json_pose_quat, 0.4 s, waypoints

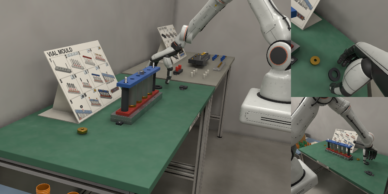R 679 -223 50, 0 -1 -100, 100 7 0, 74, tips 22 19 177, 29 114 178, 6 114 178, -17 115 173, -39 117 155. Base. Camera 63 1378 480, 38 -88 -30, -91 -41 5
{"arm": {"position": [0.679, -0.223, 0.050], "rotation": [0.003, 0.682, 0.731, -0.002], "gripper": 0.074, "thumb": [0.022, 0.019, 0.177], "index": [0.029, 0.114, 0.178], "middle": [0.006, 0.114, 0.178], "ring": [-0.017, 0.115, 0.173], "little": [-0.039, 0.117, 0.155]}, "base": [0.000, 0.000, 0.000]}

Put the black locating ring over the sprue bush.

{"arm": {"position": [0.678, -0.224, 0.025], "rotation": [0.002, 0.682, 0.731, 0.003], "thumb": [0.022, 0.018, 0.177], "index": [0.030, 0.115, 0.178], "little": [-0.039, 0.118, 0.155]}}
